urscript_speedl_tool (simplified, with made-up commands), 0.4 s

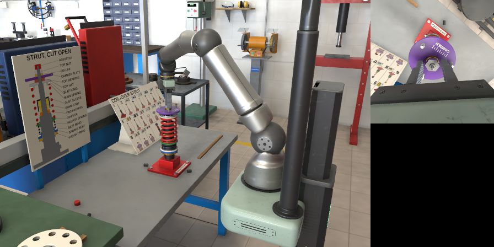R -80 438 1478, 0 100 0, 23 0 -97, 39. Base. Camera 1483, 0 34 94, 100 1 0

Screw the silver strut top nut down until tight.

speedl(in_tool([-0.002, 0.001, 0.001, 0.00, 0.01, -2.12]), a=5)
rq_move(164)
set_base([0.000, 0.000, 0.000])
